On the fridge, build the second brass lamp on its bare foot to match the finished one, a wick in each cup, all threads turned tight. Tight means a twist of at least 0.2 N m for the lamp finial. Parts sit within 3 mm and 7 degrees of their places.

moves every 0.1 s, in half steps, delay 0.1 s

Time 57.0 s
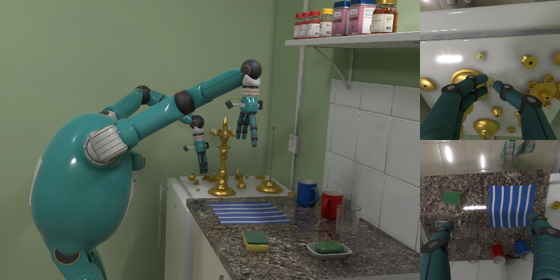C510 R534565660501600499477501597126t500425646i512574647m488574647e478541695 L499635829518598498491504599008t500514645i512488647m488490647e422550838

L552524587502520500500
L554524582500520500500
L551522577500518500500
L546520570502516498500
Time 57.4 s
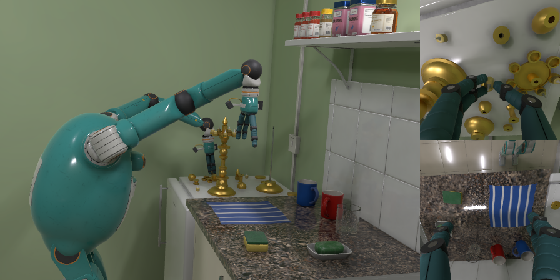C510 R534565660501600499477501597126t500425646i512574647m488574647e478541695 L511640848516599496505504600008t500514645i512488647m488490647e434561835

L538516559502514498500
L525510541502510498500
L513504520
hold
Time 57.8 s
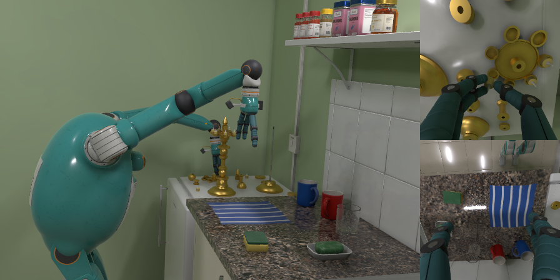C510 R534565660501600499477501597126t500425646i512574647m488574647e478541695 L518643858517598495514503599008t500514645i512488647m488490647e442570830

L500500500502500500500
hold
L500500502
hold
